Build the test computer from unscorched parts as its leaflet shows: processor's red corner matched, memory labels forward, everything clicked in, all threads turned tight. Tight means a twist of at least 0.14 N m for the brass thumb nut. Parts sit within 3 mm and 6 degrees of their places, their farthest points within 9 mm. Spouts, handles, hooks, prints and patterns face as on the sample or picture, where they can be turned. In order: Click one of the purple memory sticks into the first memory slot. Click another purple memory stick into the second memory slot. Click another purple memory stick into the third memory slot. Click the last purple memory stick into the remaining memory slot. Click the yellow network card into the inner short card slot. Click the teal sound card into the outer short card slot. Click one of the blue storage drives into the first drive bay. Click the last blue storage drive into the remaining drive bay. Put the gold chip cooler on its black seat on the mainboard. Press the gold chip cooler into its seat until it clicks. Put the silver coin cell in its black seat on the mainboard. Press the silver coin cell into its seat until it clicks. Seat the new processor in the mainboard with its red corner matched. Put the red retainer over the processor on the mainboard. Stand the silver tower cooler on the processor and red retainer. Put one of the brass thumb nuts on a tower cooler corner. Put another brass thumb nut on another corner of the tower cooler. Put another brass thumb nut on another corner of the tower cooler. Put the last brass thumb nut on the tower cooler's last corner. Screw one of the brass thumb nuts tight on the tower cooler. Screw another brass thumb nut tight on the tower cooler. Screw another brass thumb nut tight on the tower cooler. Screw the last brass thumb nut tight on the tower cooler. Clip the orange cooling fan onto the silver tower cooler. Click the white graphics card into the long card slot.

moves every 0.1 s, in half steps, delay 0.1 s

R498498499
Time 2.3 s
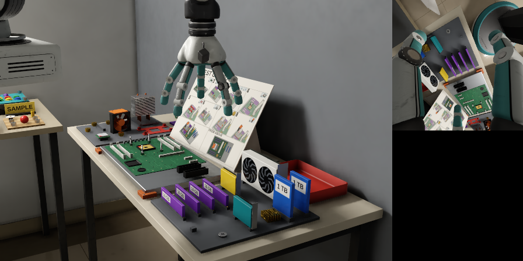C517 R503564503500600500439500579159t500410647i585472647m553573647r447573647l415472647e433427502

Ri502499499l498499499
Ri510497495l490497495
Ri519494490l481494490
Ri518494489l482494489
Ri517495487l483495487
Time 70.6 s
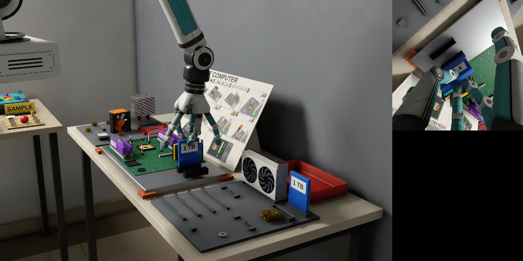C517 R492613581487599499451495587004t500489645i590471645m505507646r494507646l411471645e454464552

R498532499
R496532499
R496532499
hold
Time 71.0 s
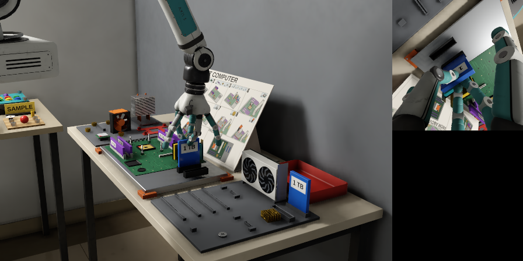C517 R493613581488599499451495587004t500490645i590471645m506508646r495508646l411471645e454465553

hold
R496514499t500520487m489484488r511484488
R496496499t500499500m500499500r500499500
R496482499m501500500r501500500
R499462497500500500500m500500499r500500499
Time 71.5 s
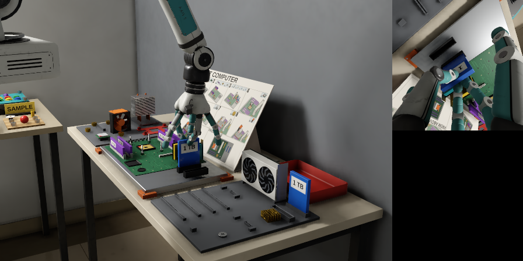C517 R492612581487599498451495587008t500487646i590471645m507509647r494509647l411471645e453464552

R503426493501502498500t500502499m500500499r501500499
R510400485500508500500t500500499i502500499m500501499r500501499l498500499
R534402468500522500500t500494501i512496493m503506500r496506500l489496494
R558420450498536499500t500491501i515495491m504507500r495508500l484495491
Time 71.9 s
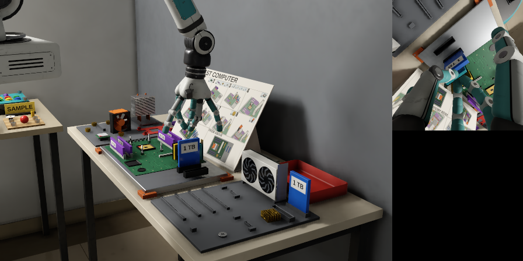C517 R494595579488599499456495590009t500487645i591471645m508510646r493510646l410471644e448451546

R578452432497548501500i515495490l487496492
R591480420497556501500i512496491r497504501l488496491
R596496413496560499500i508497493m501502501l491497493
R596500413496562499500i505498495
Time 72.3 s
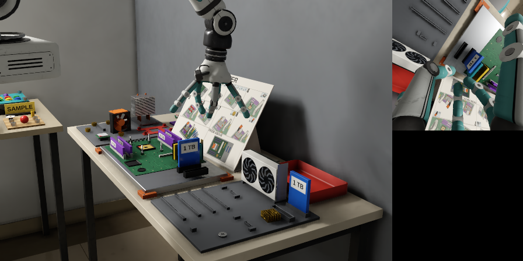C517 R510586566488599502487496599024t500479646i607465634m512516646r489516646l394466635e452451537

R595502415497562497500l497499497
R595504417497560497500
R595502417496560499500i502500498l498499498
R595502415496560499500l497499497
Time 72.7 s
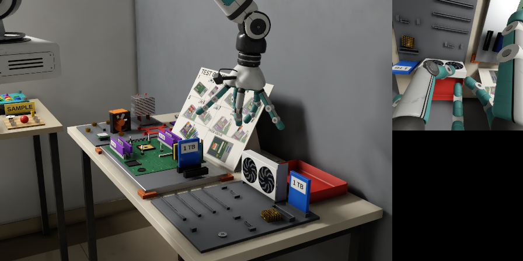C517 R535587545491599505540499592026t500479646i608464633m512517647r488517647l389464631e464462524

R595506417497560497500l498499498
R591512420497558497500i502499498
R581532429497552497500l499500499
R566554440497544497500
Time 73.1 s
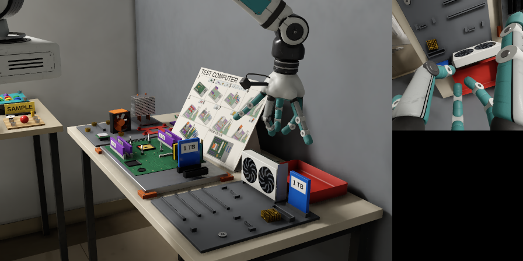C517 R556590527494600506576501565026t500479646i607465635m512517647r488517647l388463630e472479515

R544572459499530497500
R523580479499516497500
R509568493499506497500l498499498
R500544500
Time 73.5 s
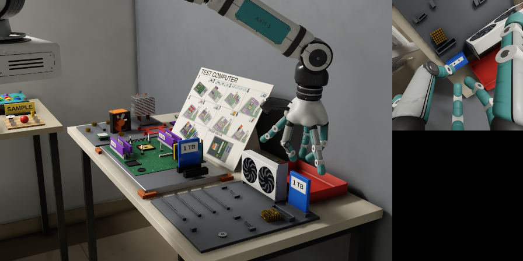C517 R565606519495600506588501548026t500479646i607465635m512517647r488517647l389464631e476500512

R497520501
hold
hold
hold
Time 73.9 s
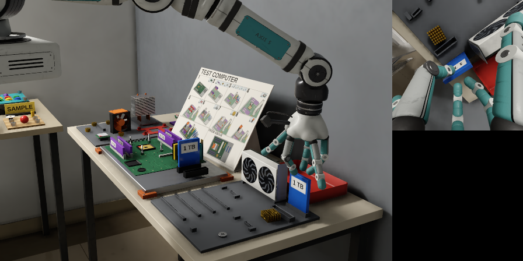C517 R565610519496600506588500548026t500479646i607465635m512517647r488517647l387463629e476502512

hold
hold
R495498502
R494498504
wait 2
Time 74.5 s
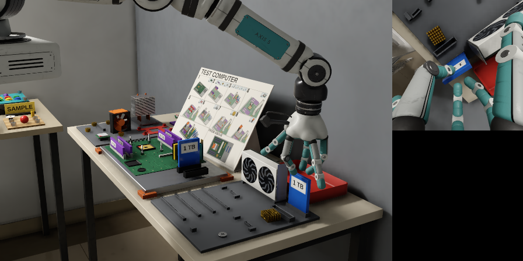C517 R565610519496600506587500549026t500479646i607465635m512517647r488517647l387463629e476502513

hold
R499506497501502498500t500502501i506498494m498497500r502497500
R499516497t500504501m497495500r503496500
R496520499t500505500m497495500r503495500
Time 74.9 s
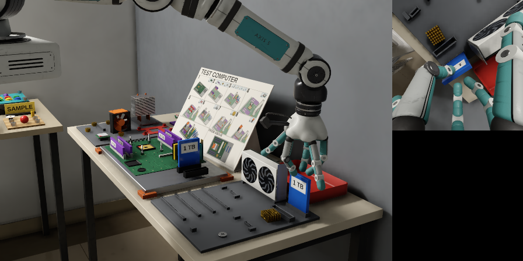C517 R565612519497600507588499548021t500481647i608465634m511515647r490515647l387463629e476503512

R496516499t500506500m496495500r503495500
R498508499t500506500m496495500r503495500
R497498501t500505500m496495500r503495500
R497480501t500504499m496494499r504495499
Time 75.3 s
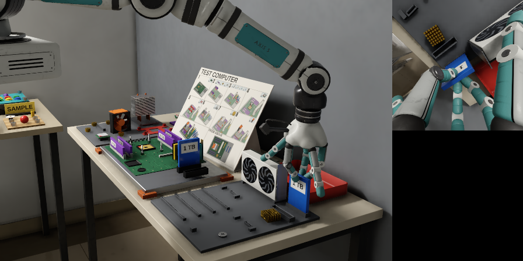C517 R565615519497600507588499548010t500487648i608465633m507510648r492510648l387463629e476505512

R496460500t500509495i504499496m495493495r505493495l501500501
R496432499t500524483i502500498m487482484r513482485l503501503
R498410499t500535469i499501501m480473472r520474473l506502505
R497400501t500537465i496501503m479471469r521472470l508503507
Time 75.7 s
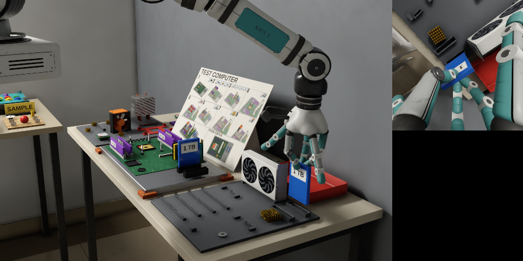C517 R565602519497600507588499548005t500489646i606466635m506508647r494508646l390464632e475493512

R492400505500498500500i496501503
R476402517500486500500t500536467i497501502l506502505
R458410531499474502500t500535468i499500501l506502505
R434438549499458502500
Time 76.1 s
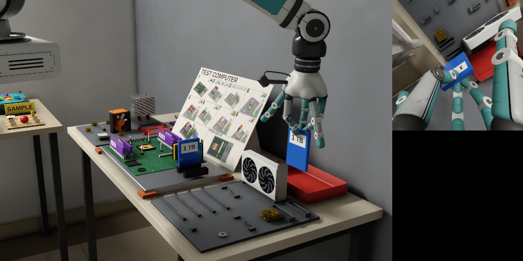C517 R560581522497600506582499557004t500490645i599468641m505508647r494509646l398467638e470474514

R414468565500442500500
R402492576500434500500
R399506579499432502500
R398514580499432502500
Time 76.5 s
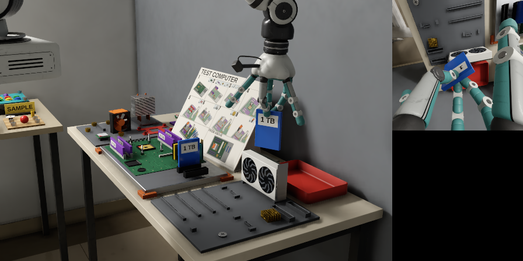C517 R543578536495600504552499585004t500490645i600467640m505508647r494508646l400467640e463460520

R399514579500432500500
R397512578500432500500i499501501m480470469r520471470
R397514576499432502500
R403522574499434502500
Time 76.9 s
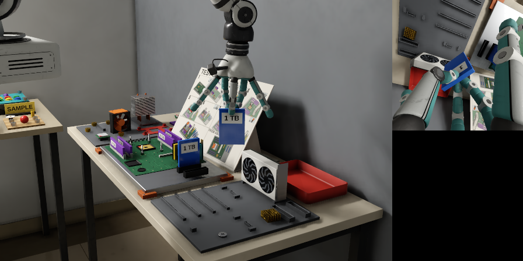C517 R517582556494600499495500600004t500490645i600468640m505508647r494508646l400468640e452448532

R410530570501440503500
R427546555502452501500
R444560540500462500500
R463568524500476500500
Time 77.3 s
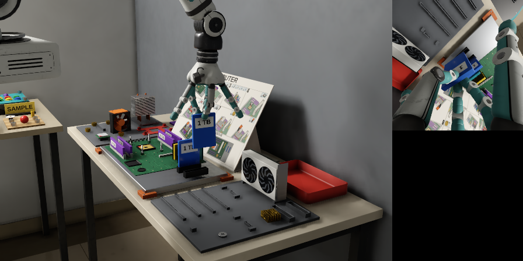C517 R502590568494600497461500592004t500490645i599468640m505508647r494508646l400468640e448448540

R480568514502488501500
R492556505502494501500
R497538501
R499518497
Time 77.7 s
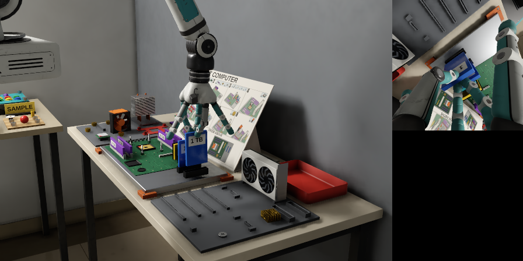C517 R498605571494600497452500587004t500490645i599468640m505508647r494508646l400468640e453457546

hold
R499498497
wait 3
R501498496
hold
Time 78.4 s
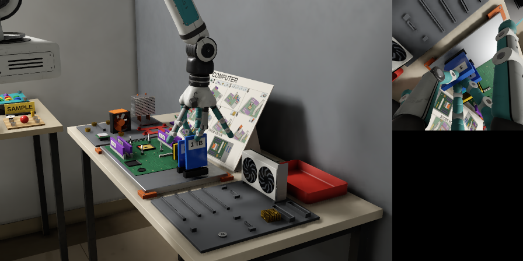C517 R498606571494600497452500588004t500490645i599468640m505508647r494508646l400468640e453458546

hold
hold
R499504497504502501500
R497510497505502504500
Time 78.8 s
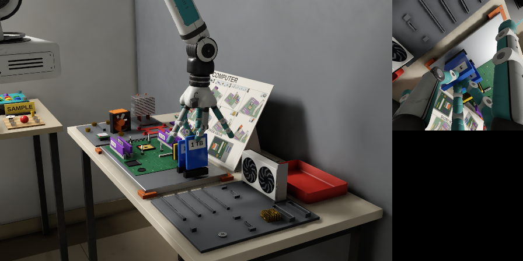C517 R499606571494600497452499588004t500490645i599468640m505508647r494508646l400468640e453458546

R498512495
R499512497t500535469m480469468
R499508497
hold
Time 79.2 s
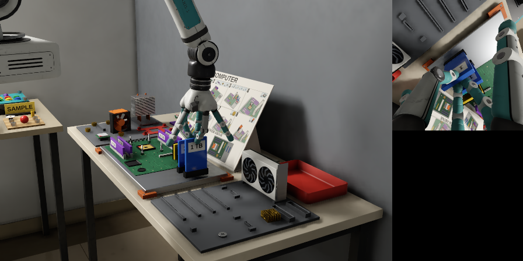C517 R498608571492600499453497588004t500490645i599468640m505508647r495508646l400468640e455459546

hold
R499502497
R499496497r519470470
R497490497
R497484497
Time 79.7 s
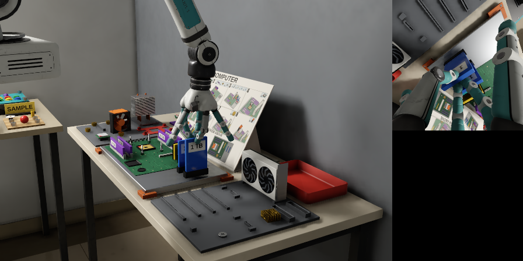C517 R498608571492600499453497588004t500490645i599468640m505508647r494508646l400468640e455459546

hold
hold
hold
hold
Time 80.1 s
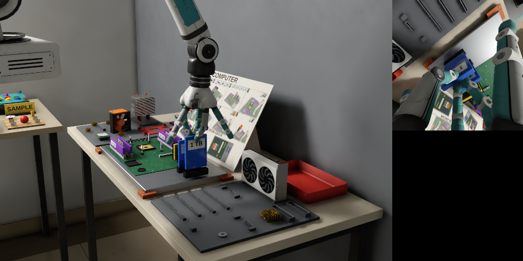C517 R498606571492600499453497588004t500490646i599468640m505508647r494508646l400468640e454458545

R498504499
R498510499
R498512499
R500512500
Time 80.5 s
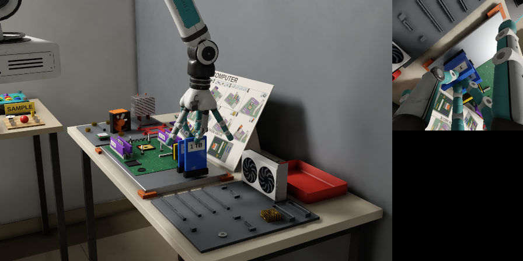C517 R498608571492600499453497588004t500490646i599468640m505508647r494508646l400468640e455459546

hold
hold
hold
R499504497
R499512497
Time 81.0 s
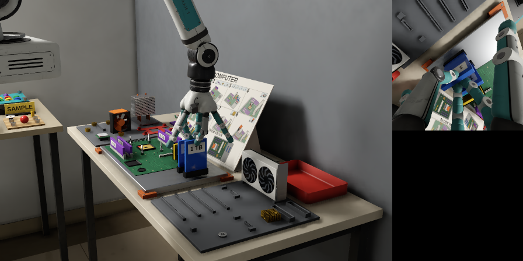C517 R498609571492600499453497588004t500490646i599468640m505508647r494508646l400468640e455460546

R499516497
R499518497
R497522497
R497526497
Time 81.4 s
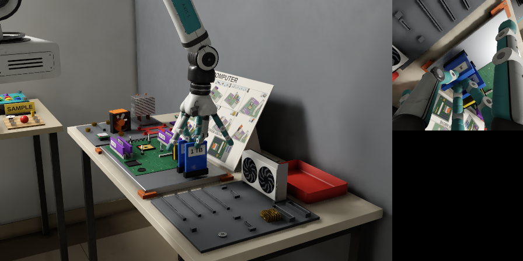C517 R498611571492600499453497588004t500490645i599468640m505508646r494508646l400468640e456462546

R498526499t500536467m479471470r520472471
R498532499
R497534497
hold
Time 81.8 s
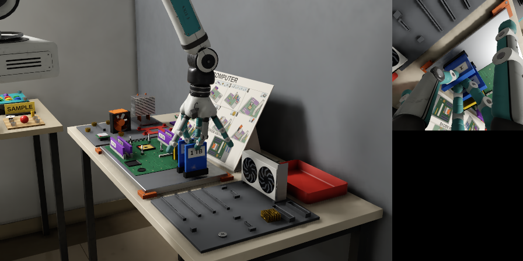C517 R498613571493600499453497588004t500490645i599468640m506508646r495508646l400468640e457464547

hold
R496516499t500528478m483477479r516477480
R496498499t500510493m494491494r506491494
R496484499t500500499m500499500r501500500
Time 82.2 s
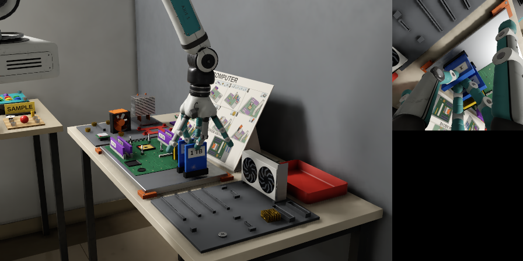C517 R498612571492600499453497588005t500489645i599468640m506509647r494509646l400468640e456463547

R499470497t500500499m500501500r500500499
R499458497t500501499r500500499
R497460497t500501499m500500499r500500499
R497478497t500496501i505498496m503504500r498504500l495498496
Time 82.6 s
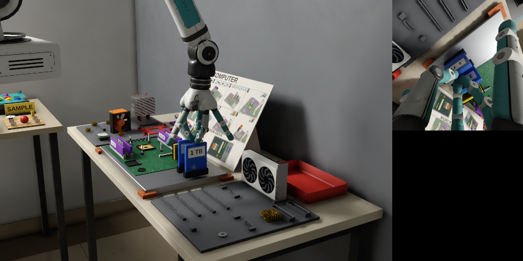C517 R498606571492600499453497588008t500488645i599468640m507509647r493509646l400468640e454459546

Rt500491501i506498496m505507500r496507500l491497493
Ri510496492r496507500l490497492
Rt500495501i508497493
Rt500490501i499500500m507509500r506491500l501500500
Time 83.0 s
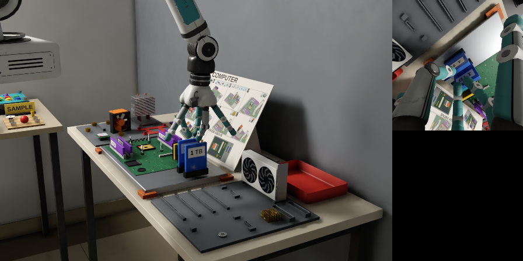C517 R498605571492600499453497588024t500480646i608465634m511516647r489516646l391465633e453457545

Ri486505510m506509499r512483487l514504510
Rt500494500i481506512m507510499r512483487l515505510
Ri477507512m506509500r511484485l522508513
Ri477508510r510486484l523508511
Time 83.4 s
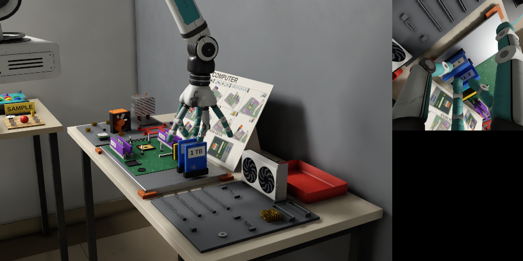C517 R498605571492600499453497588024t500472647i593470644m518525646r500500635l404469642e453457545

Ri476508508r509487483l524508509
Ri476508506r508489483l524508507
Ri475508503r505493486l522507504
Ri475508501r503496488l517505502
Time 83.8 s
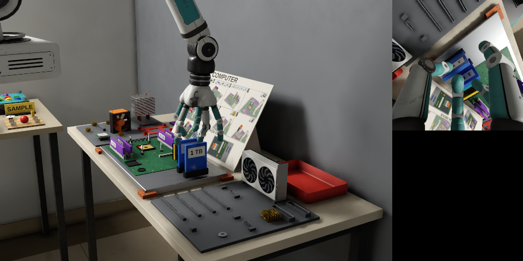C517 R498605571492600499453497588040t500472647i564479654m521530646r511485616l433478653e453457545

Ri479507499r501498491l512504500
Rt500501499i484505498r500500492l509503499
Rt500500499i489504497r500500492l508502498
Rt500499500i491503497r500500492l507502498
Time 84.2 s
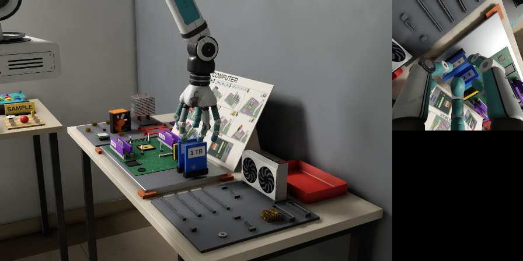C517 R498605571492600499453497588042t500472646i537488652m521530646r513482602l451484653e453457545

R501498498t500499501i496501498r500500496
R507498488500506500500i496501498r500501496l504502498
R517500472501512498500i497501498r499501496l504501498
R534502451501522496500i497501498r499501496l504501498
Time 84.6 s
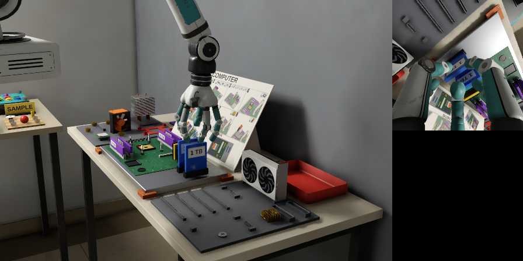C517 R500605568492600499457497590042t500471647i531490649m521530646r513483596l457486651e454457543

R548504431501534496500i497501498l505501498
R559504414502542494500i497501498r500500499l504502498
R567504404500546494500l504502498
R569504400500546494500l504502498
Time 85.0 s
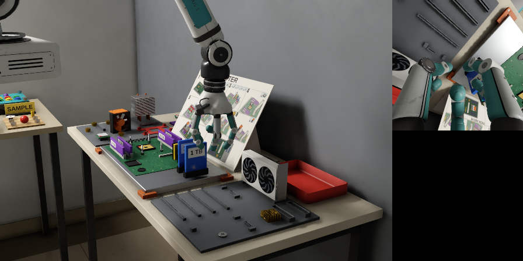C517 R513606550496600502486497599042t500471647i528491647m521530646r512483593l462488648e460459532

R569504400500548494500
R568506402501548492500l502500499
R568506402501546492500
R567510404500546494500
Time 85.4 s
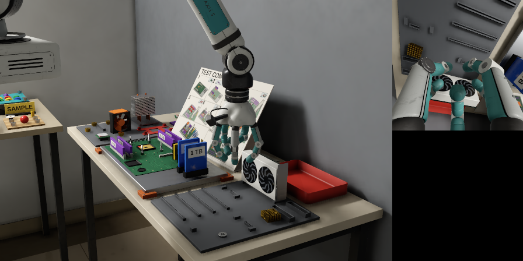C517 R527607531501600504517496598042t500471647i527491647m521530646r512483593l465489647e464463522

R563518409500544494500
R554540422500538494500
R544560438500532494500
R529572460500520496500
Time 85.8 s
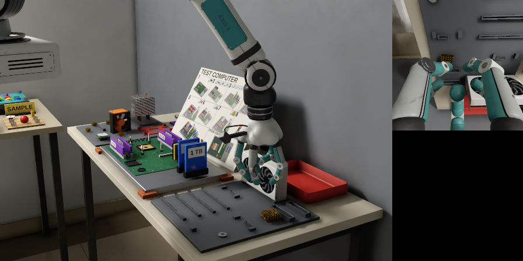C517 R542617511507600503550494587042t500471647i527491647m521530646r512483593l465488647e471476509

R512576479499510497500
R503562493
R499540497501502498500
R498516499
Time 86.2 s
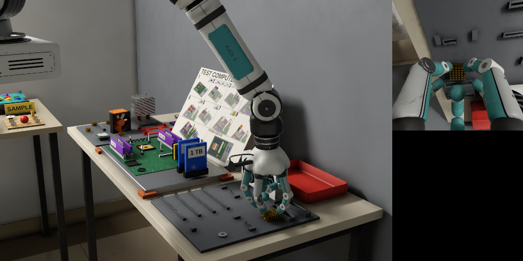C517 R544630508508600503554493584042t500471647i527491647m521530646r512483593l465488647e474489508

hold
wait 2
R497498501
hold
R497498503
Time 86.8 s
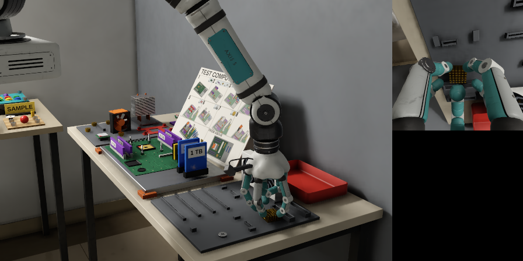C517 R544631508508600503554493584042t500471647i527491647m521530646r512483593l465488647e474489508

hold
hold
hold
R496506499
R496514499
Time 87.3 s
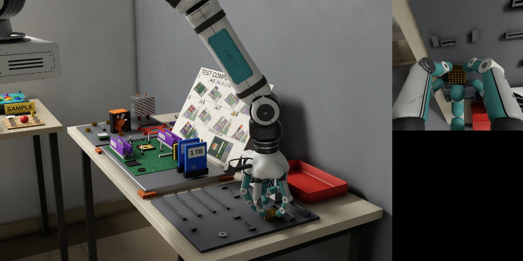C517 R544631508508600503554493584042t500471647i527491647m521530646r512483593l465488647e474490508

R496516499500498500500
R497516501
R497510501
hold
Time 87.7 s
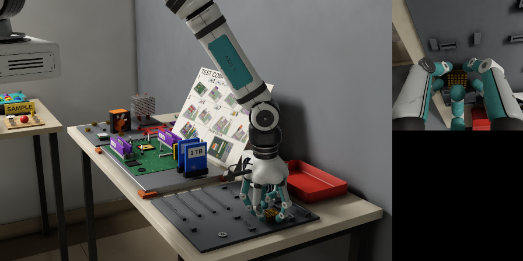C517 R544635508508600503553493584042t500471647i527491647m521530646r512483593l465488647e475493508

hold
Rt500509500i494502500m497495501l506502501
Rl505502501
Ri493502500m497495501l505502501
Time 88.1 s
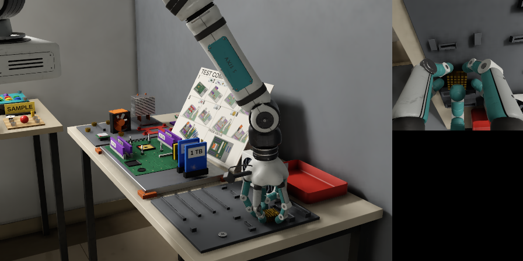C517 R544635508508600503553493584035t500478647i524492647m520527647r512483593l469490648e475493508

Rm497495501l505502501
Rm496495501l506502501
Rm496495501l506502501
Rm496495501l506502500
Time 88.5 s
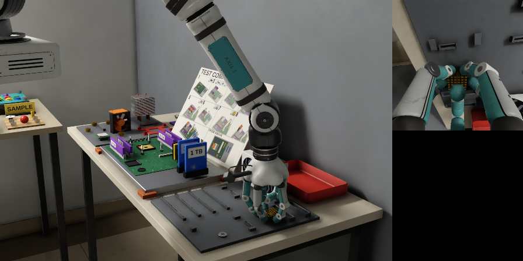C517 R544635508508600503553493584030t500480647i519494647m516521649r512483593l474492649e475493508

Rm496495501l506502500
Rl506502500
hold
Rm495495500l506502500
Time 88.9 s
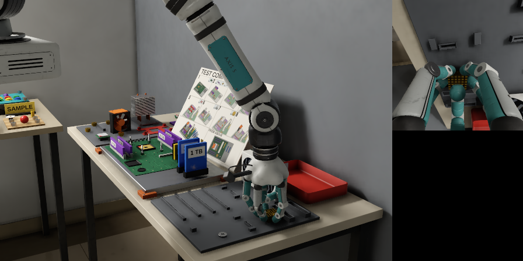C517 R544635508508600503553493584029t500480647i519493647m515520651r512483593l476492651e475493508

Rm495495499l506503499
R498498499
R498484499l507504498
R496464500
